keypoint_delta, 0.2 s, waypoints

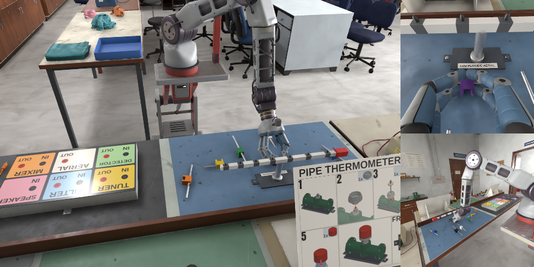R 284 694 802, 14 70 -70, -98 0 -20, 0, tips 18 -8 142, 18 5 141, -18 19 145, -18 -19 145. Base. Camera 681, 0 59 81, 100 0 0

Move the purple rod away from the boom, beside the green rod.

R485486516521501509523501503t500498500i500502501m500487496r500513496 B500500500
